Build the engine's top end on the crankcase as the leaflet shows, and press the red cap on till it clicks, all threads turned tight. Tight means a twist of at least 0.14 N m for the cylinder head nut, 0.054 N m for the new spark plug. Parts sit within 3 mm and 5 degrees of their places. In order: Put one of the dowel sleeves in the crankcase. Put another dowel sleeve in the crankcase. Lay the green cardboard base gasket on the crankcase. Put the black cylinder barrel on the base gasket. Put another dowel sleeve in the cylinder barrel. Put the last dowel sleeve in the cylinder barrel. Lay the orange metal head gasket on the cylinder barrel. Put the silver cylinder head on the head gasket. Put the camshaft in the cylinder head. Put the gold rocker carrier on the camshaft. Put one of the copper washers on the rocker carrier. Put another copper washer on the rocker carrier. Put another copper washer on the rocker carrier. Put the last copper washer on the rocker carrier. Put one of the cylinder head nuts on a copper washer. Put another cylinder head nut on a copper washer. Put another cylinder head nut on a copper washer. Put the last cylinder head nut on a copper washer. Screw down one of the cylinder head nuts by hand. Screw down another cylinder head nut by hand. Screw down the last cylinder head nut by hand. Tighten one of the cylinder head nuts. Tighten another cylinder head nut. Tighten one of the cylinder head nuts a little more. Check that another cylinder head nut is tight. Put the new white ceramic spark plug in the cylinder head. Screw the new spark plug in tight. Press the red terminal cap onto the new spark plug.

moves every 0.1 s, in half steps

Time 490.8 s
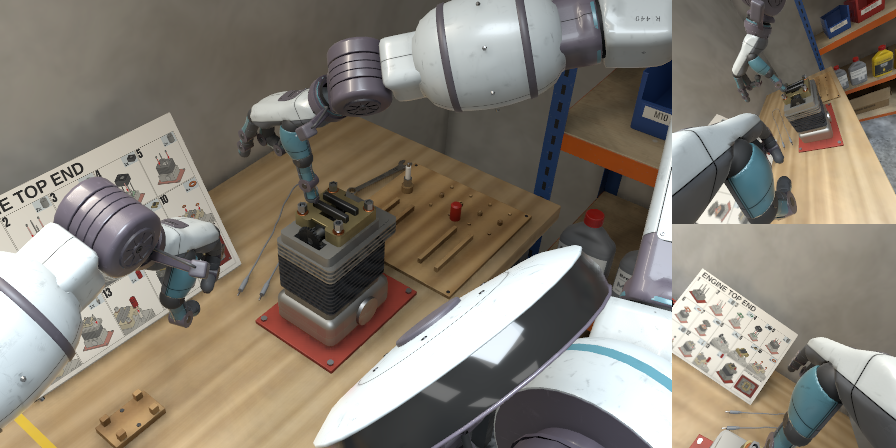C540 R476678492490599508425487565086t521485651i522629653m508554593e612601454 L452686430500600499474499404012t524465634i526419636m509446593e381658313

R512514476
R499518482
R486516488
R478516489t504499500
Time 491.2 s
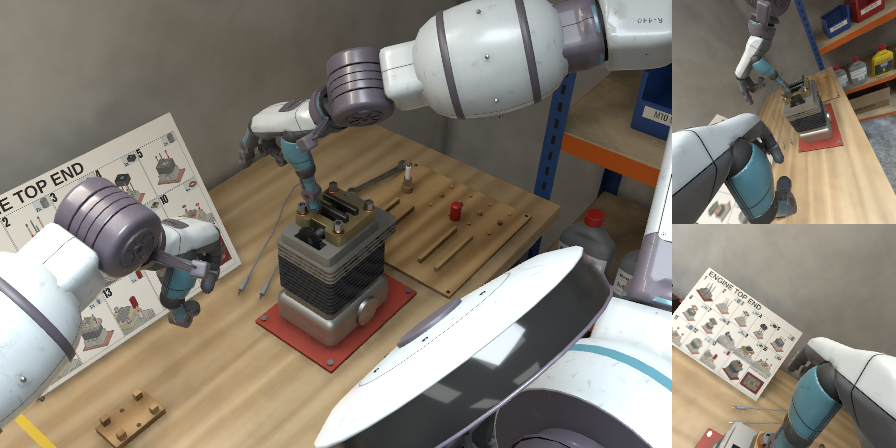C540 R476680488491599508425488565085t520486651i522629653m508554593e612600454 L452686429500600499474499404012t524465634i526419636m509446593e381658313

R475508494
R477500498
R478498502
R479498508t501505502
